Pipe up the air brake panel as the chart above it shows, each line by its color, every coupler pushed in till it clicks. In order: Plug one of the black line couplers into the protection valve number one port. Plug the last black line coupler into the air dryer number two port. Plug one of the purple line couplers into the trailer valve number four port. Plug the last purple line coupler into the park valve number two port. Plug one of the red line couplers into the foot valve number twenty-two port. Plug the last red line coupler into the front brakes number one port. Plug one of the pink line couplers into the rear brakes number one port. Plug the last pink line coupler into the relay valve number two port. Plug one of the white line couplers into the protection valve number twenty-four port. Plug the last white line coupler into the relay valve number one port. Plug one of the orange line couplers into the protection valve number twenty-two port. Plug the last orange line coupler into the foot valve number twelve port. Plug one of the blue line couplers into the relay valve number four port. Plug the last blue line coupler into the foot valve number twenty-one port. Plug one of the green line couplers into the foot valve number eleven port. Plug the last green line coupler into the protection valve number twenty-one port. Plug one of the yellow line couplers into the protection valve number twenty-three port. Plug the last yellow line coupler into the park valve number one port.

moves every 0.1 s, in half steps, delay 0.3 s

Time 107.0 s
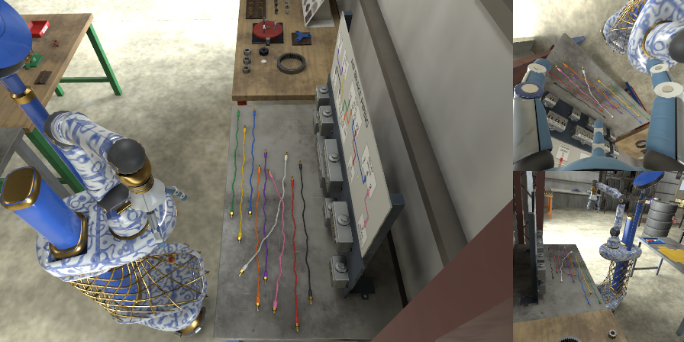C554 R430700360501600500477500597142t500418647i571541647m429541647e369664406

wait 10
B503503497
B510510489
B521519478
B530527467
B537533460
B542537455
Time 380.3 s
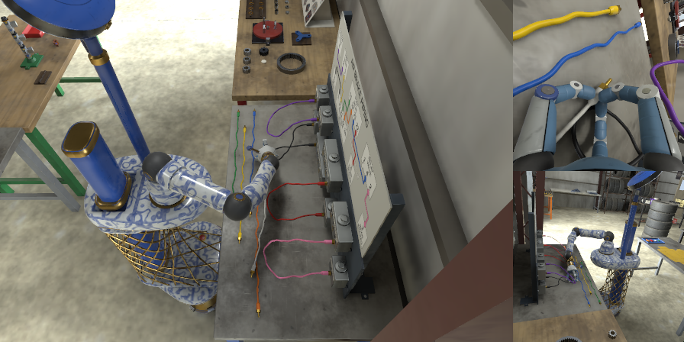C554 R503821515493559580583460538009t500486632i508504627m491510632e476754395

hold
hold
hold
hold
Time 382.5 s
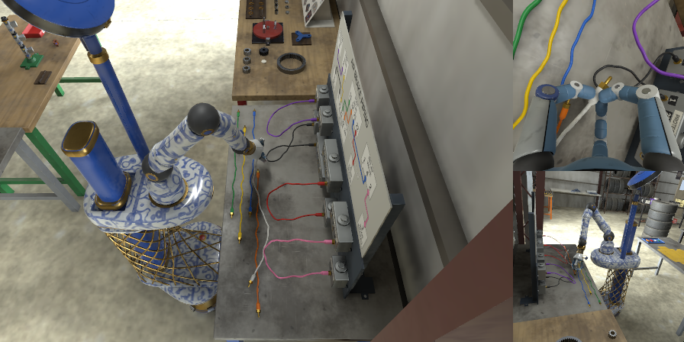C554 R499804495533582547594472483008t500486633i508504628m491510633e455682434

R519506463496538502500
R519506463496538502500
R519504463498538501500
R517504464499538498500
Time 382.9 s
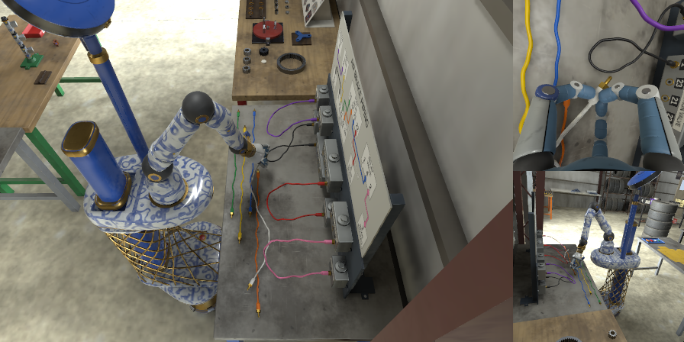C554 R503805487543583535587473459008t500486633i508504628m491510633e451679442

R515502465499538498500
R512500467498536496500e487498541
R511498465500536496500e487498541
R511496465499538494500e489500535
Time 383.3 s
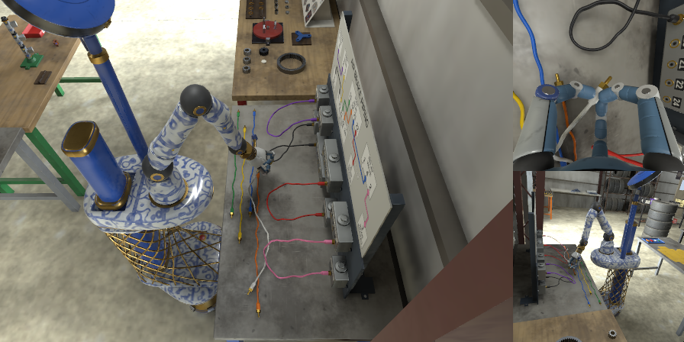C554 R507806479551583522572473436008t500486633i508504628m491510633e450679449

R513496466499538492500e491504530
R531500465498534490500e504510529
R554502463500530489500
R579506472500520489500i499499500m505491494
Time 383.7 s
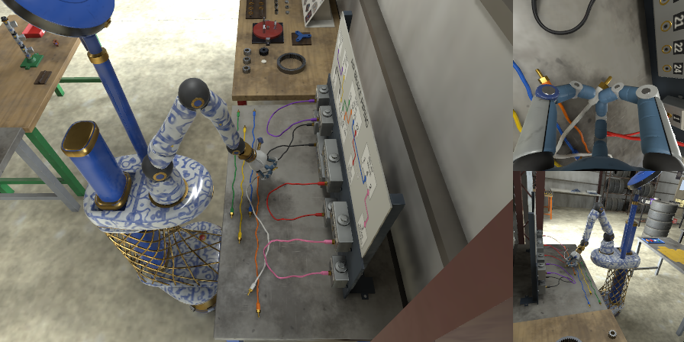C554 R511805470559581506548471417008t500486633i508504628m491510633e447679455

R595510478499508492500
R598512486499500494500
R593510488499498494500
R583508490499496494500
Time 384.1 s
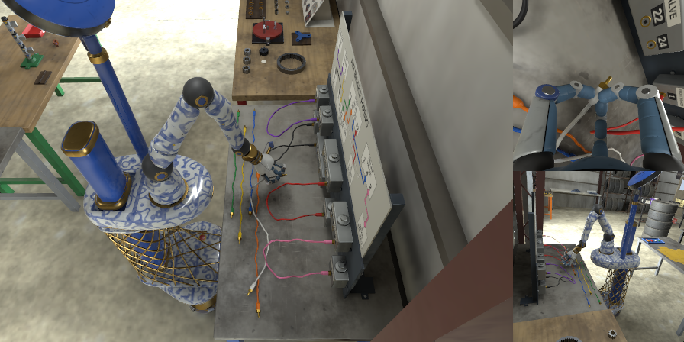C554 R524806463564577496533468411008t500486633i508504628m491510633e454684458

R573506492
R558504492500494500500
R541504495
R522502499
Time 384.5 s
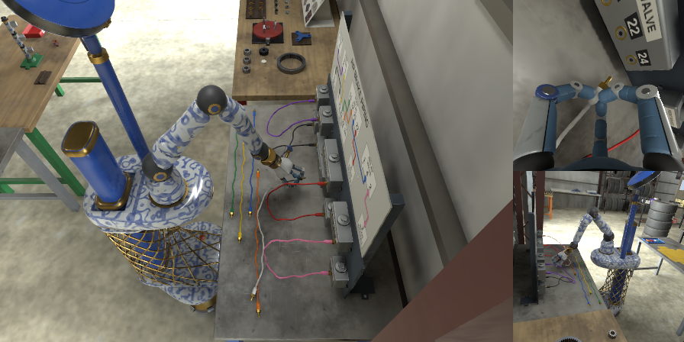C554 R543808460567575496533467412008t500486633i508504628m491510633e463691456

Rt500505497i502501502m503493496
R500498500501500497500
hold
hold
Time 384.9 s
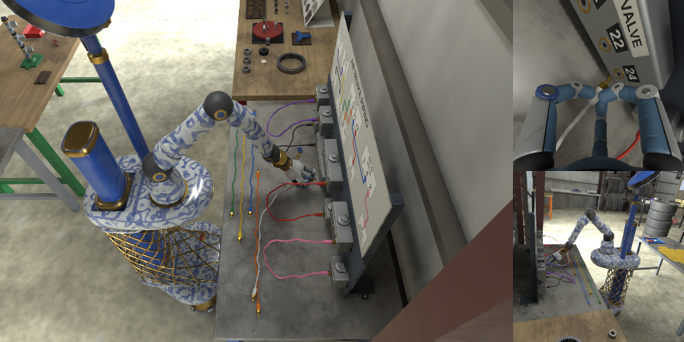C554 R550809459566575498535467412008t500486633i508504628m491510633e465693455

hold
hold
R504498498501504502500i500499500
R506496499499508503500
R509496500499512503500
